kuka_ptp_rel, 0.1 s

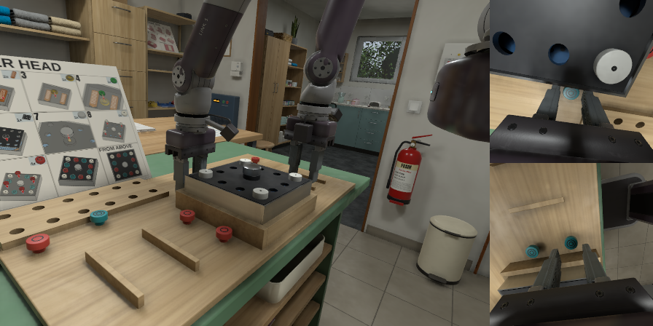R joints -29 31 45 92 0 12 -61, 357 -24 74, 1 0 -100, -100 0 -1, 38. L joints -5 60 26 62 1 32 5, 534 148 35, 0 -1 -100, -1 100 -1, 37. Torso joints 850. Base. Camera 121 534 262, 56 -78 -28, -80 -60 9

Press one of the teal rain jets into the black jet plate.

L: PTP_REL {A1 -0.03, A2 0.16, A3 -0.08, A4 -0.15, A5 0.00, A6 0.15, A7 0.04}
L: GRIP(12.1)
